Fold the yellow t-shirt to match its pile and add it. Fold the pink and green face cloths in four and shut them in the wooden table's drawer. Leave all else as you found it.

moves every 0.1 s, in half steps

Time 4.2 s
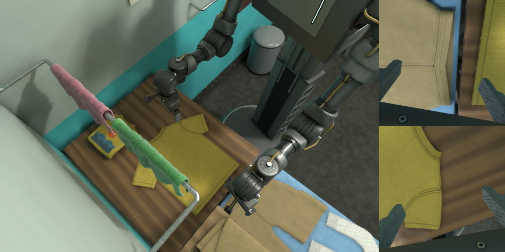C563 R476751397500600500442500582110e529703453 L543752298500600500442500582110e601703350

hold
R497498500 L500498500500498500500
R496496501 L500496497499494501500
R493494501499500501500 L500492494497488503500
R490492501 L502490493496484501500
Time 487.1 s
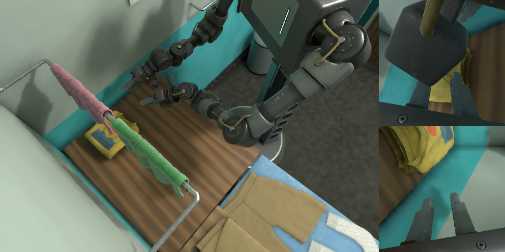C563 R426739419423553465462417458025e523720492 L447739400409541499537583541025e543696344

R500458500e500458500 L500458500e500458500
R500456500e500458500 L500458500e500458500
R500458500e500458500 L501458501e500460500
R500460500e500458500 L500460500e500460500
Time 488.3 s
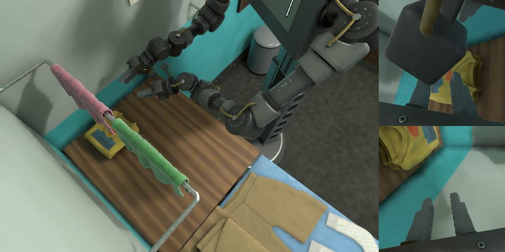C563 R426725419423553465462417458025e523704492 L447724400409541499537583541025e544681345

B500500511
B500500528
R502500496 L502500496 B500500544
B500500553
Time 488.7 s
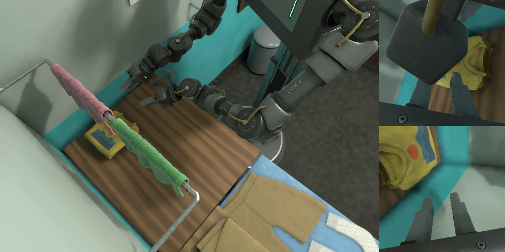C563 R429725403426553458466417455025e520704486 L452725386409541490533583544025e551681341

R503498495 B500500551
B501500539
B501500521
hold
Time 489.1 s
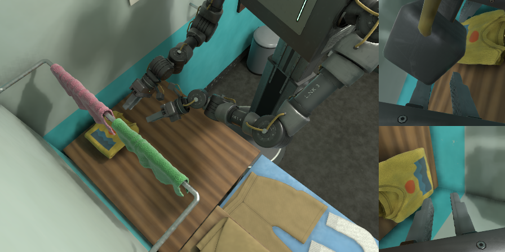C563 R434725385431553451471417452025e515704476 L458724371411541482528583548025e563681336

R497500505 L495500507
R498500504
hold
hold
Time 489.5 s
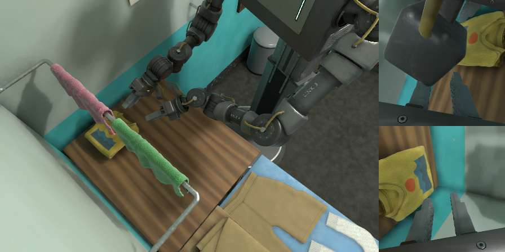C563 R433725386431553451471417452025e515704477 L458724372411541482529583547025e563681336

hold
hold
R498496504500500500515 L499494501500500500515
R496470517499502499500 L500470500497500497500
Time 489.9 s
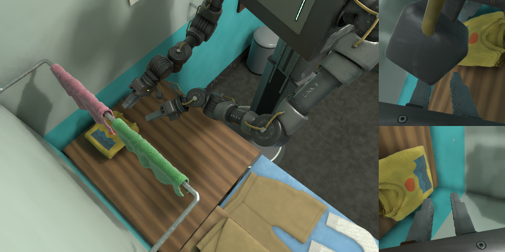C563 R433724387431553451471417452025e515704477 L457724372411541482529583547025e563681336

R494442529496504496500 L500442500495500494500
R493428534496504496500 L501428501495500491500
R491428535496504496500 L501428501495500491500
R488428532496502496500 L500430500496498493500
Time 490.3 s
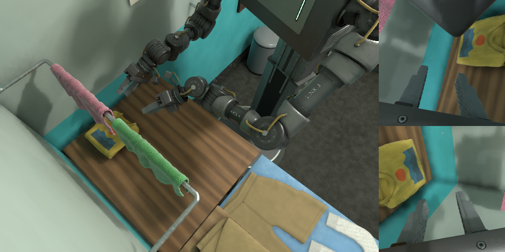C563 R432709394431554451467417456040e513703481 L458709372413546480534583544040e561676332

R489432526496502493500 L500432500496498493500
R486430521496504493500e497498476 L500430500495500491500
R486432518496504496500e499496463 L500432500493500493500
R486432515e499494457 L499434499496498496500
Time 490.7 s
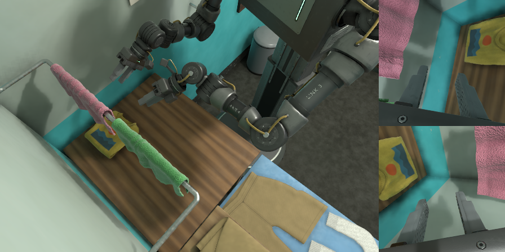C563 R429695399432555451462417459040e512703477 L458694372416549477538583541040e559674330

R487434512e499492448 L496434498
R484434509e498488435 L495434497499498499500
R484434506e497484428 L495434494499496499500
R483434502e492478429 L495434494499496499500
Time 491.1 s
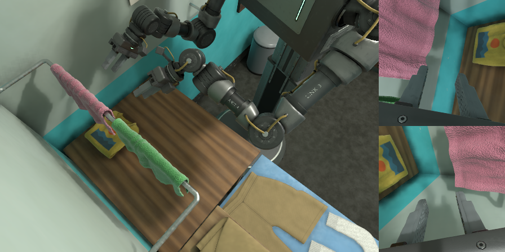C563 R426680400432555451462417459040e512700463 L457680371417550475538583541040e557674333

R482436500 L493436493
R482436498 L492436491499498499500
R483440496 L492442491499496499500
R489462499 L495464497
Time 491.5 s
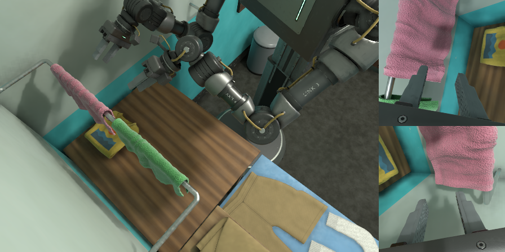C563 R422668400432555451463417459040e508694451 L455668370418551473538583542040e554673338

L499486499
R500498500 L500498500
hold
hold
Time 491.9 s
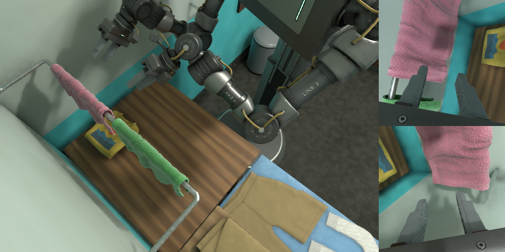C563 R422667400432555451462417459040e507693449 L455667370418551473538583542040e553673338

hold
R495478497501500499500 L496476496
R488454495503500497500 L493452493502498496500
R486444494503500497500 L492446488
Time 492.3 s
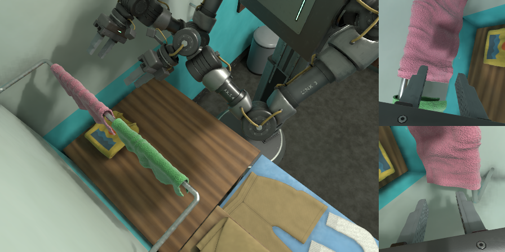C563 R420661399433556452462418458040e504690446 L454661369419552473539582542040e551673341

R486450494504502496500 L491452487502496496500
R485456492504502496500 L488456487502496496500
R484462491504500496500 L488460487503498495500
R484472488506500495500 L488468487505498493500
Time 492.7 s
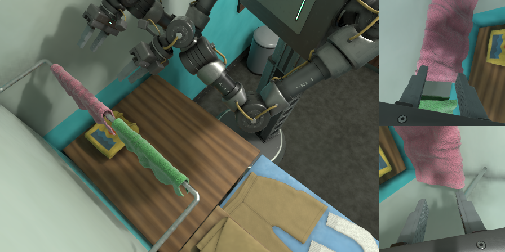C563 R417652397434560454459421455040e496682442 L452652366422556473541579545040e547671348

R485476486507500493500 L487474485507498493500
R485478486509500492500 L485478484509498492500
R485482484509500492500 L485484484508498490500
R484486482509500492500 L485488481508498490500
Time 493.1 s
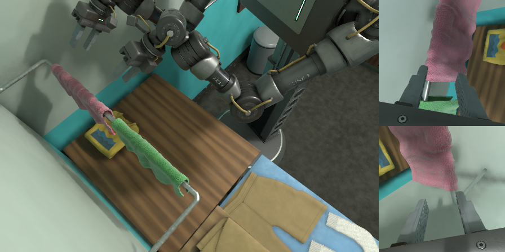C563 R413648394438567458454426450040e489674439 L448648362426563475546574550040e542668355

R482490483509500492500 L485492484507498493500
R489494488 L491496490504500496500
hold
hold
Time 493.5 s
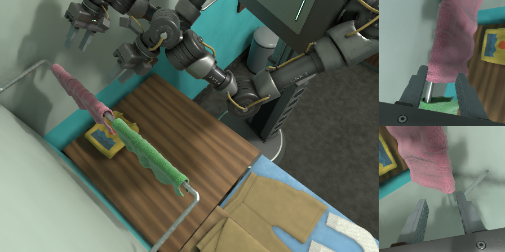C563 R411647392440570461452429448040e485670439 L447648360428566477548571552040e540666358

R501498501500500500500
R501500501
hold
R493500495503500497512 L495498494502498496512
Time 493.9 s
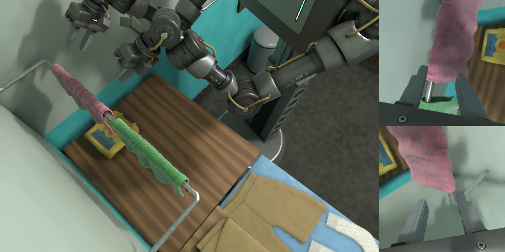C563 R411648392440570461452430448040e485670439 L447648360428566477548571552040e540666358

R484500488507500493500 L485498486503494489500
R477500486510500491500 L480498481505492485500
R474502486512498489500 L480500481507494483500
R475502485512498489500 L481502482507494483500
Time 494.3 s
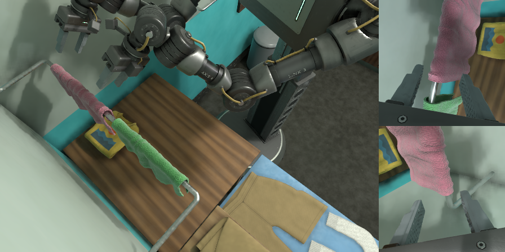C563 R406648389446577466447437442052e481663437 L442647356437574477553563557052e536659359

R478500485512500489500 L484502482507492483500
R482502486512500489500 L485502481507492483500
R485504486512500489500 L485504484508496485500
R486510488512500489500 L487510485509498486500
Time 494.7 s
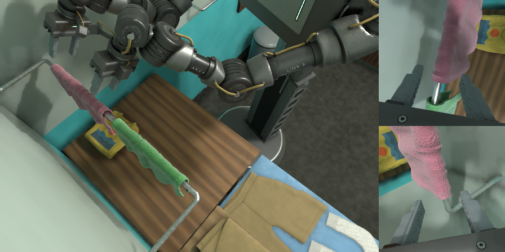C563 R402649386452584473443447437052e476654436 L439648353447582478557553562052e531650361

R485514489512500489500 L488514487509498486500
R486518488512500489500 L488518487511496485500
R488520489512500489500 L489522488511496485500
R492516494509500492500 L493518493508498490500
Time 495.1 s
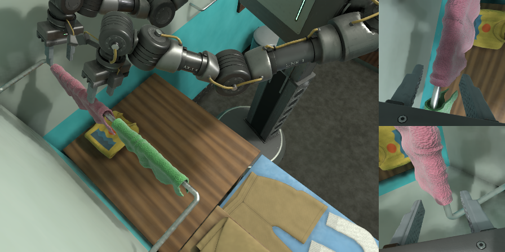C563 R399653384459589481439458433052e473646435 L436653350457589484561542567052e528642362

R497508497504500496500
L500500500501500499500
hold
hold
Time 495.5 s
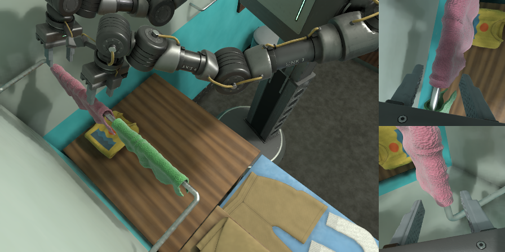C563 R399653384460590482438459433052e472644435 L436653350458590485562540568052e528641362

hold
R496508498501500499500 L499508496
R493518495 L497518494
R492520494501500499500 L496522493501500499500
